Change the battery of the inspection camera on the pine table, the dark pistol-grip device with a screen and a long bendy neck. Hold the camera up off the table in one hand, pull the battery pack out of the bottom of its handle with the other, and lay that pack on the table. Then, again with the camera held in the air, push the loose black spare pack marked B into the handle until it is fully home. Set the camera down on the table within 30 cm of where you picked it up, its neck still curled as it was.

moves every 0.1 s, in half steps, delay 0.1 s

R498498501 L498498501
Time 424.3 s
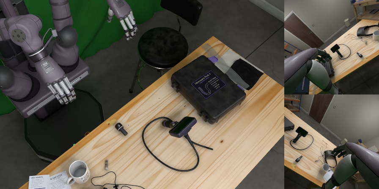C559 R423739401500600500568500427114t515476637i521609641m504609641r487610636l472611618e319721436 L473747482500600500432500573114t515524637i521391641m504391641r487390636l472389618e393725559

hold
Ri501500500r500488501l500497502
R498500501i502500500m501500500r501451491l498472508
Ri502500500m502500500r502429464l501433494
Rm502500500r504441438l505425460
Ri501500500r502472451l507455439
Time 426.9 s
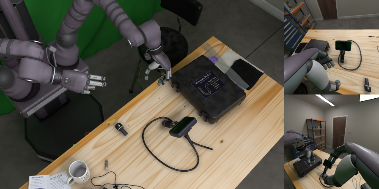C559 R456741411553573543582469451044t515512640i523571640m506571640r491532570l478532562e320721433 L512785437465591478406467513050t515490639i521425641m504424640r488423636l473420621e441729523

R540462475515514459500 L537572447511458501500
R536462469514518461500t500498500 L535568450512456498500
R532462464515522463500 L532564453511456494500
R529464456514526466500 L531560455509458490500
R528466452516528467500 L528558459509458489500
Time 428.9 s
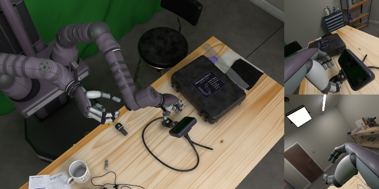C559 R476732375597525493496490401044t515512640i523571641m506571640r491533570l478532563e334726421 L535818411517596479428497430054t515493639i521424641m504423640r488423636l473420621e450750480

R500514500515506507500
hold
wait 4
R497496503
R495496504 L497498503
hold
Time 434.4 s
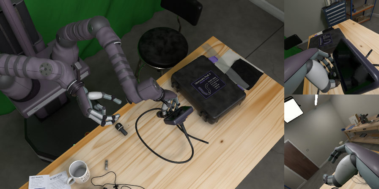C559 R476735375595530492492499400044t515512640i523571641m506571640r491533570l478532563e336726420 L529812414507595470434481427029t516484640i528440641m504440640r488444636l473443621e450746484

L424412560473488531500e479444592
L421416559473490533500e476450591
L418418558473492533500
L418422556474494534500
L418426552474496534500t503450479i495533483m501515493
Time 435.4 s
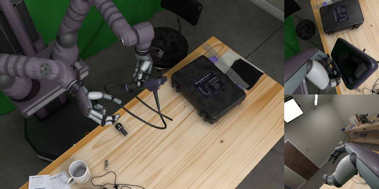C559 R476735375595530492492499400044t515512640i523571641m506571640r491533570l478532563e336726420 L495779433469569434465428440029t520482639i523437642m503441640r488447635l473443621e437727521

R498504507505502502500 L467440514466506529500
R498510513513502506500 L480440509465506527500t499452480i496535482r500502500
R500518523525500510500 L496442501462504524500
R500524530533500516500 L510444499460504520500
R498526537538498519500 L526446495457504515500
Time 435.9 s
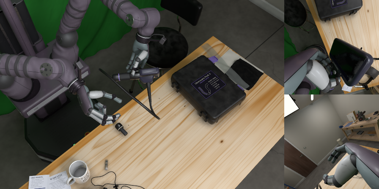C559 R476737377594534494491508401044t515512640i523571641m506571640r491533570l478532563e337727419 L490765435455542421481409463028t520481639i518436642m503440640r488449635l473443621e435726527

R497526541539494520500 L540448494455504511500t497453481i501535483m502516493r500499501
R497522547538490519500 L559452494456502507500
R495516553538486519500 L568456495456500502500
R494512555538484517500 L566466496464498500500t496453481r500499501
R492506558538482517500 L552474499472498497500
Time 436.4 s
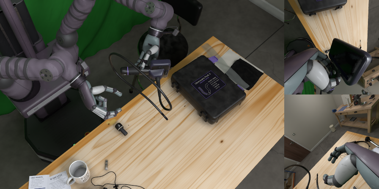C559 R476743388588547511493535407044t515512640i523571641m506571640r491533570l478532563e340729416 L501754433452512413487401494028t520481639i518436642m504440641r488448635l473443621e441729526

R490502556537480515500 L529484498
R488496557537478515500 L511492501491500499500t495453481r500498501
R484490556536476511500
R481486555536474511500
R480484553535472509500e519528464 Lt496453481r500501500
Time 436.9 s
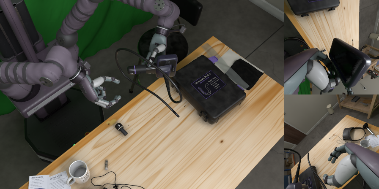C559 R474743402578549538502559419044t515512640i523571641m506571640r491533570l478532563e342732412 L506751433452504412487401503029t517481639i518436642m504439641r488446637l473443621e446732524

R483484555533472510500e526534459 L496496499499498498500
R497494552526476508500e533536461
R509504552518482504500e539532472 L496496499499500498500
R521512543511490502500e538528481 L496496501
R523516535e532520489 Lm501518490r500501499
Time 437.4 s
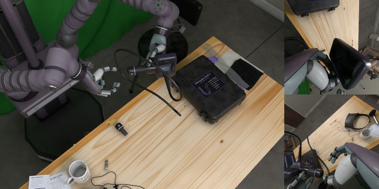C559 R473742414567544560510575434044t515512640i523571641m506571640r491533570l478532563e348737405 L506751432453504412486401503029t516481639i518436642m504439642r487446637l473443621e445731524

R515510520e521512495
hold
Lt498454481r501504499
hold
hold
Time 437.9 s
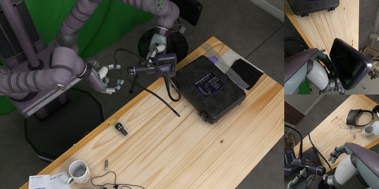C559 R475744418566543561511576436044t515512640i523571641m506571640r491533570l478532563e352740404 L506751433452504412486401503029t515481639i518436642m503439641r487446636l473443621e445732524

hold
hold
R496498499 L496496499
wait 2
R502502506499500498500
R511508513497498499500
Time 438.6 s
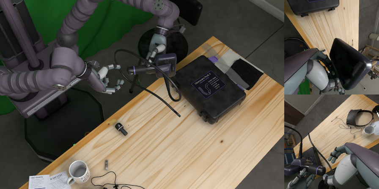C559 R475744418566543561511576435044t515512640i523571641m506571640r491533570l478532563e352740404 L506751432452504412486401503029t515481639i518436642m503439641r487446636l473443621e445732524

R525516523495498498500 Lt497454481i501535482m502519491r500502499
R534520531495498498500
R536520532
R532520531497498499500 Lr501505499
R526518527
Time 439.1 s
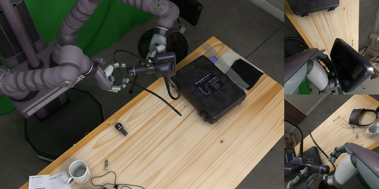C559 R481747422566544561513574434044t515512640i523571641m506571640r491533570l478532563e356741405 L506751432452504412486401503029t513482639i519437641m504439641r487445636l473443621e445732524

R524516526
R518514521 Lt501453482i500533483m501518491r501504499
R512508515
R505504509
Lt502452482i497532484r501506498
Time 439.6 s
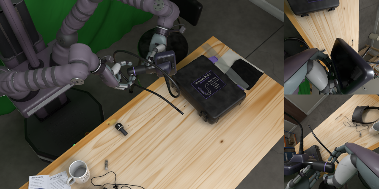C559 R487751427566544561513573433044t515512640i523571641m506572640r491533570l478532563e361742406 L506751433452504412486401503029t512482639i521438641m505439641r487444637l473443621e445732524

L496496499
Rt500505500i500495500m501500500
Rm500499500 Lt503451481m500517492r500507497
Rt500505500i500499500
Rt500504500 Lt505451481
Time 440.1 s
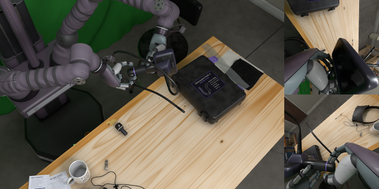C559 R488751428566544561513573433041t515516640i524569641m507574641r491533570l478532563e361743406 L506751433452504412486401503029t512483639i526440641m505439640r487444637l473443621e445732524

Rt500504500
hold
Rt500504500
Lt505450481i493531484
Rt500503500
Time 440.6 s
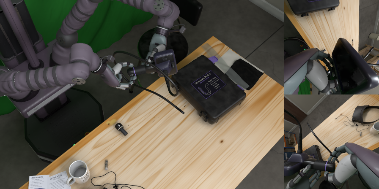C559 R488751428566544561513573433036t515521640i524570641m506574641r491533570l478532563e361743406 L506751432452504412487401503029t513483639i526440641m506439640r487444637l473443621e445732524

Rt500503500
Rt500507499i500495499m500496499 Lt505451481r501503499
Rt501524493i499486496m500487496r500500497l500500497
Rt503539484i497479492m500480492r500500496
Rt504543481i497478492m499480491l500500497
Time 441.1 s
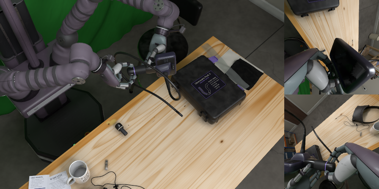C559 R487751428566544561513573433030t516524640i524568641m506570640r491533569l478532562e361743406 L506751432452504412486401503029t515483639i517438641m505439640r487446636l473443621e445732524

Rt504543481i497477492m499479491r500501496l500500497
hold
Rm500478491r500501497l500501497
Ri496476491r500501497l500501497
hold
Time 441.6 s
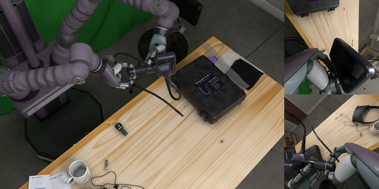C559 R487751428566544561513573433027t516526639i524567640m506569640r491534563l478532557e361743406 L506751432452504412486401503029t515483639i517438641m505439640r487446636l473443621e445732524

Rr500501497l500501497
hold
R491502499r500501497l499501498
R487502498
R480502498
R473502497r500501499l500501499
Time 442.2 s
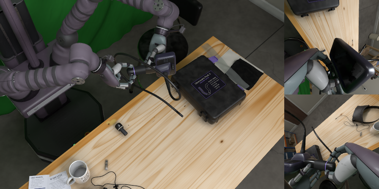C559 R487751428566543561514573433028t516526639i524567640m506569640r491536558l477534552e361742406 L506751432452504412486401503029t515483639i517438641m505439640r487446636l473443621e445732524

R466502495
R459502493
R453500493 Lt506451480i502531486m500516493r501505498
R454502495
R458502495
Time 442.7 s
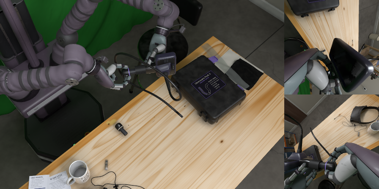C559 R481752427566544561514573433027t516526639i524567640m506569640r491536557l477535552e354740404 L506751432452504412486401503029t516482639i516437641m504439640r487447636l473443621e445732524

R465502497 Lt501453480i504533485r501501500
R478500499 Lt498454481i505534484m502517493r500498501
R488496502 Lt492456482i502536483m501516493r500498501
Lr500504498
hold
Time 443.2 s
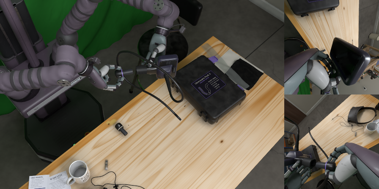C559 R475752426566544561513573433027t515526639i524567640m506569641r491536557l477535552e347739404 L506751432452504412486401503028t521479639i521434642m504439641r488447636l473443621e445732524

hold
R483490489 Lt494455482r501502499
R471482476
R456476458498502501500
R450480447497506503500e467500490 Lt495455482m502517492r501506497
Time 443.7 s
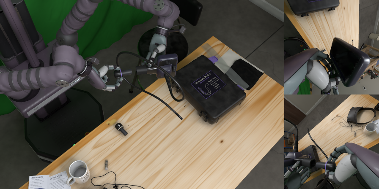C559 R473751425566544561513573433027t515526639i524567640m506569641r491536557l477535552e346739403 L506751432452504412486401503028t519480639i522435642m503439641r488446636l473443621e445732524

R459504444492514507500e475498494
R476536443488522513500 Lr501508496
R492564448482528517500
R501580449479532518500
R504586450477534519500 Lt495454481
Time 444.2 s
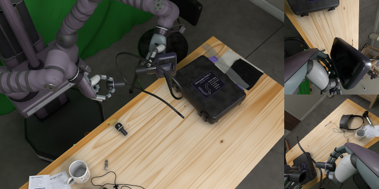C559 R467755412569552550500569428027t515526639i524567640m506569641r491536557l477535552e341738403 L506751432452504412486401503028t518481639i522436642m504439641r488446636l473443621e445732524

R504590450477536519500
R502594451477536519500
R503598453477536519500e540498518
R501602455474534517500
R501606460472534518500
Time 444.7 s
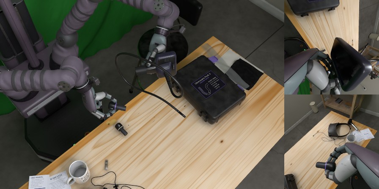C559 R469776400570568522472554421027t515526639i524567640m506569641r491536557l477535552e346736406 L506751432452504412486401503029t516481639i522436642m504439641r488445636l473443621e445732524

R501612466472532516500
R501618472472530516500
R502622480472528516500
R502624487469526515500
R501626497469524515500
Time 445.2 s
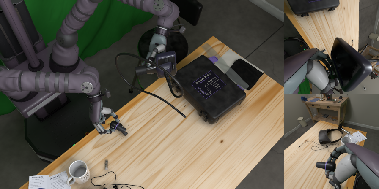C559 R469805390561578488445530422027t515526639i524567640m506569641r491536557l477535552e362741410 L506751432452504412486401503029t516481639i522436642m504439641r488445636l473443621e445732524

R498626505467520514500t506542481i497477492m499477490
R494626513464518512500
R493622515464514512500 Li497535482
R493610515473510507500
R495596510483506506500
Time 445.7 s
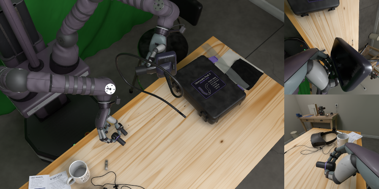C559 R469830390551577462434507426027t517526639i524567640m505569640r491536557l477535552e378749414 L506751432452504412486401503029t516481639i521436642m504439641r488445636l473443621e445732524

R495578504 Lt496454482i501534484
R496562501
R496542499
R496526501 Li503533484m502518491
hold
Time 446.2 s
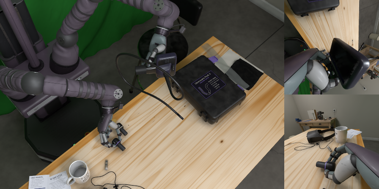C559 R468847390547576455432499427027t517526639i523567640m505569640r491536557l477535552e388757416 L506751432452504412486401503028t516481639i516436641m503439641r488446636l473443621e445732524

Rt502542481m501478490
hold
Lt495454481r501507497
hold
Rt501533487i497482494m499483493
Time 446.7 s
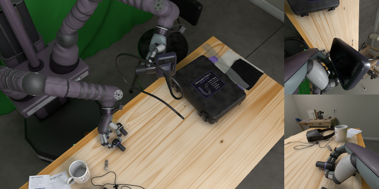C559 R468849390548575455432499427027t517526639i524567640m506569640r491536557l477535552e389758416 L506751432452504412486401503029t516481639i517437641m504439641r488446636l473443621e445732524

Rt500512497i499494498m500494498
Rt500499500i500501500m500501500
R497502499500500500500t500497500i500503500m501503500
Rt500496500i500505500m500505500
R497500499t499483500i500512500m500512500r500498505l500498505
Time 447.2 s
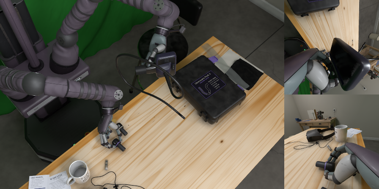C559 R468849390548575455432499427032t518523640i524570640m506571641r491536557l477535552e389758416 L506751432452504412486401503029t515481639i517437641m504439641r488446636l473443621e445732524

Rt498485500i500512500m500508500r500496508l501497506
Rt498490500i500504500m500501500r500497509l501497507
Rt499499500i500495500m500494500r500499507l500499506
Rt499501500i500493500r500499505
Rl500500503
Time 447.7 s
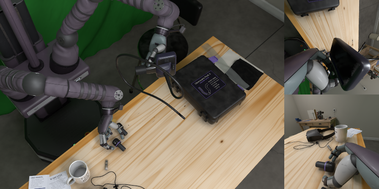C559 R468849390547575455432499427055t515508640i524579641m506577641r491533567l478532560e389758416 L506751432452504412486401503029t515481639i517437641m504439641r488446636l473443621e445732524

hold
R498496501
R498486501
R496470501
R498452505
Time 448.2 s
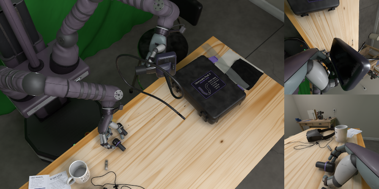C559 R468848390547575455432499427050t515509640i524575641m506574641r491532570l478532562e389758416 L506751432452504412486401503029t515481639i517437641m504439641r488446636l473443621e445732524

R498440513499502498500
R500448536500504500500
R501464559500506500500
R502484580500506500500
R503494588502508499500
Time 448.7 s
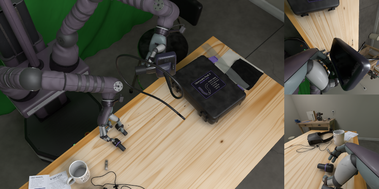C559 R468838397546575454430499429050t515509640i524575641m506574641r491532570l478532562e387753419 L506751432452504412486401503029t515481639i517437641m504439641r488446636l473443621e445732524

R502498578
R501498559500506500500
R498500532
R499500515
hold
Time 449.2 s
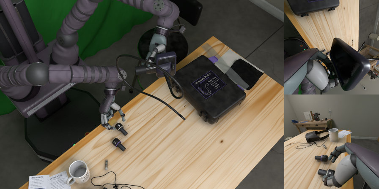C559 R469838411544575452427499432050t515509640i524575641m506574641r491532570l478532562e391755426 L506751432452504412486401503029t515481639i517437641m504439641r488446636l473443621e445732524

hold
hold
R498508501
R499518503
R499532504501500497500
R499540504
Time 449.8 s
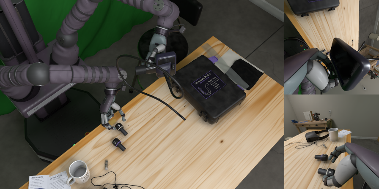C559 R470840411544575452427499432050t515509640i524575641m506574641r491532570l478532562e393756426 L506751432452504412486401503029t515481639i517437641m504439641r488446636l473443621e445732524

R499542503
R498538501
R498528501
R498518501
R498510501
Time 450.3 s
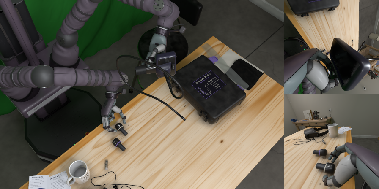C559 R470848412545575452427500432050t515509640i524575641m506574641r491532570l478532562e395760426 L506751432452504412486401503029t515481639i517437641m504439641r488446636l473443621e445732524

hold
hold
Rt500502500i500495500m500495500
hold
Rt500503500i500495500m500495500
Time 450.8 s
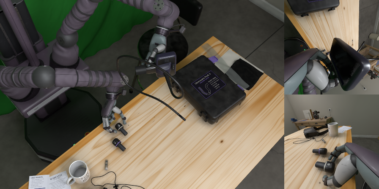C559 R470850412545575452427500432049t515510640i524574641m506573641r491532570l478532562e396761426 L506751432452504412486401503029t515481639i517437641m504439641r488446636l473443621e445732524

Ri500495500m500495500
Rt500503500i500495500m500495500
Rt500503500i500495500m500495500
Rt500504500i500495500m500495500
Rt500505500i500495500m500495500
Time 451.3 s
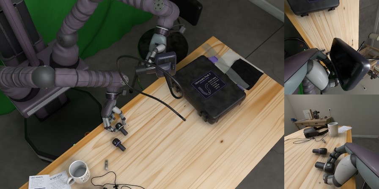C559 R470850412545575452427501432036t515514640i524565641m506565641r491532570l478532562e396761426 L506751432452504412486401503029t515481639i517437641m504439641r488446636l473443621e445732524

Rt500505500i500495500m500495500
Rt500501500i500499500m500499500
Rt501515497i499493497m500494497r500501499l500500499
Rt502529492i497487494m499487493r500500496l500500497
Rt503540487i497481492m499482491r500500496
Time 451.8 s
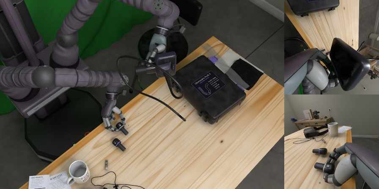C559 R470850412545575452427501432029t515517640i524561640m506561640r491532569l478532562e396761426 L506751432452504412486401503029t515481639i517437641m504439641r488446636l473443621e445732524

Rt503538488r500500496l500500497
Rt504538487i497480492m499481491r500501496l500501497
Rl500501497
Rr500501497l500501497
Rr500501497l500501497
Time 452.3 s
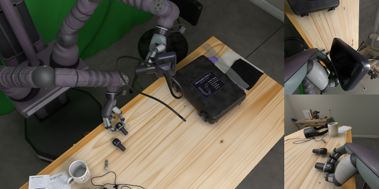C559 R470850412545575452427501432026t515519639i524561640m505560640r491533563l478533557e396761426 L506751432452504412486401503029t515481639i517437641m504439641r488446636l473443621e445732524

R496496499
R496484499r500501497l499501497
R496470499
R496448499502500499500
R493432498506498500500m501481491r500502499l500502499
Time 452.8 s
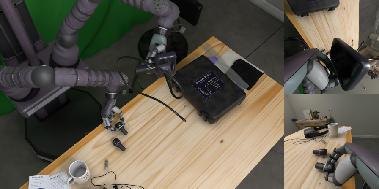C559 R470848411545575452427501432026t515519639i524561640m505560640r491534559l477534553e395759426 L506751432452504412486401503029t515481639i517437641m504439641r488446636l473443621e445732524

R484424491516498499500
R473428484525498498500
R464432476535496496500
R462430475540494494500 L496496499
R461420480544490491500
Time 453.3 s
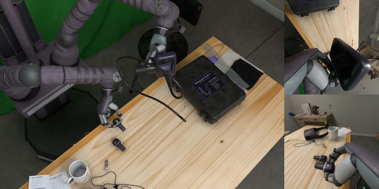C559 R467834410547580463428510431027t515519639i524561640m507560640r491536558l477536552e384750420 L506751432452504412486401503029t515481639i517437641m504439641r488446636l473443621e445732524

R465410485541488490500
R470396492538484487500
R477386495535480486500 Li502534483r501507497
R487376500532478483500
R496372506528474484500e426480481
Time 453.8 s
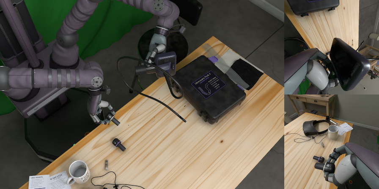C559 R460814408555583493437536432027t515519639i524561640m507560640r491536558l477536552e361739410 L506751432452504412486401503029t515481639i517437641m504439641r488446636l473443621e445732524

R504372511524474483500
R511374513522472484500
R515374514522472484500
R519374512522470484500
R519374512522468484500
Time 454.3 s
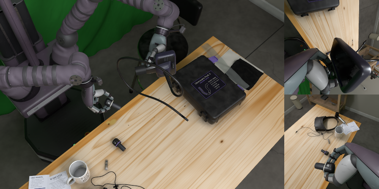C559 R462786412563575520456556430027t515519639i525561640m507560640r491536558l477536552e348736408 L506751432452504412486401503029t514482639i518437641m505439641r488446636l473443621e445732524

R520378510524468483500
R519386506526468485500
R517396500527468486500
R515410495530468488500
R513424494530468490500
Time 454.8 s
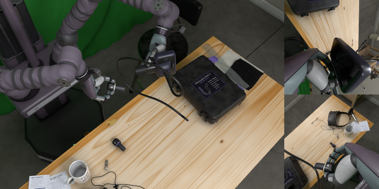C559 R467760415562562548479572434027t515519639i525561640m507560640r491536558l477536552e351739405 L506751432452504412486401503029t514482639i518438641m505439641r488446636l473443621e445732524

R514442491533470491500
R514456493532472493500
R517474500528478496500
R520488514522482497500
R524504532514490497500e543532502
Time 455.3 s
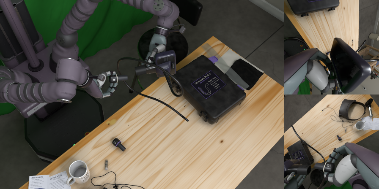C559 R470746415551544573497587450027t515519639i525561640m507560640r491536558l477536552e365748402 L506751432452504412486401503029t514482639i518438641m505439641r488446636l473443621e445732524

R525514542e530522500
R523518543502498499500e520514502
R516514535t505538487
R507508521
hold
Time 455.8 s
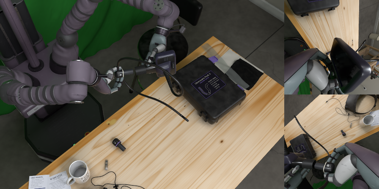C559 R476749423548539579500590456027t515519639i525561640m507560640r491536558l477536552e371752403 L506751432452504412486401503029t514482639i518438641m505439641r488446636l473443621e445732524

hold
hold
R497500499499500496500
R497504499497498492500
R499510498495496485500
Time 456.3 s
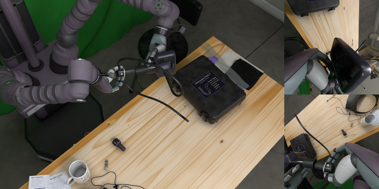C559 R477749424548539578501589455027t516519639i525561640m507560640r491536558l477536552e371752403 L506751432452504412486401503029t514482639i518438641m505439641r488446636l473443621e445732524

R501514496495494480500e473516465 Lt498453482
R502512495495496480500e476518466
R502510495495496485500e485518476
R502504499497498491500
R502500499
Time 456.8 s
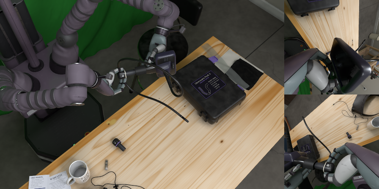C559 R478752423550536579513587452027t516519639i525561640m507560640r491536558l477536552e366754397 L506751432452504412486401503029t514482639i518438641m505440641r488446636l473443621e445732524

R502496499499500498500
R499494496
R500494500501502497500
R501498502501504496500
R502500506502506493500
